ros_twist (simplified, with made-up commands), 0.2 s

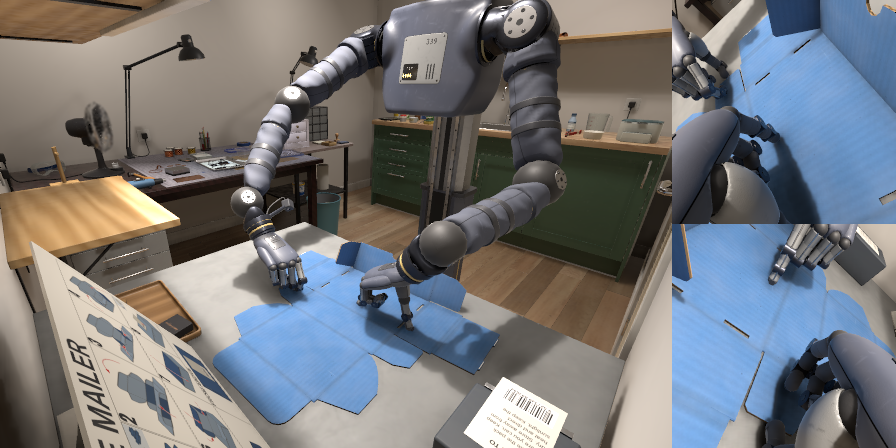R 555 -14 3, 0 9 -100, -4 99 9, 17, tips 18 23 109, 17 67 108, 6 43 74, -10 40 66, -22 39 60. L 475 195 12, 2 -1 -100, -11 99 -2, 72, tips 15 14 122, 15 -104 124, 6 -43 74, -10 -40 66, -21 -39 60. Base. Camera 931 530 440, -64 -66 -39, -72 69 0

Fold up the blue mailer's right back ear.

right_twist: {linear: {x: 0.000, y: 0.013, z: 0.055}, angular: {x: 0.00, y: 0.00, z: 0.00}}
right_gripper: {position: 0.003}
right_thumb: {thumb_x: -0.005, thumb_y: 0.001, thumb_z: 0.002}
right_index: {index_x: 0.000, index_y: 0.000, index_z: 0.000}
right_middle: {middle_x: 0.000, middle_y: 0.000, middle_z: 0.000}
right_ring: {ring_x: 0.000, ring_y: 0.000, ring_z: 0.000}
right_little: {little_x: 0.000, little_y: 0.000, little_z: 0.000}
left_twist: {linear: {x: 0.000, y: 0.000, z: 0.000}, angular: {x: 0.00, y: 0.00, z: 0.00}}
left_gripper: {position: 0.057}
left_thumb: {thumb_x: 0.000, thumb_y: 0.000, thumb_z: 0.000}
left_index: {index_x: 0.000, index_y: 0.000, index_z: 0.000}
left_middle: {middle_x: 0.000, middle_y: 0.000, middle_z: 0.000}
left_ring: {ring_x: 0.000, ring_y: 0.000, ring_z: 0.000}
left_little: {little_x: 0.000, little_y: 0.000, little_z: 0.000}
cmd_vel: {linear: {x: 0.000, y: 0.000}, angular: {z: 0.00}}
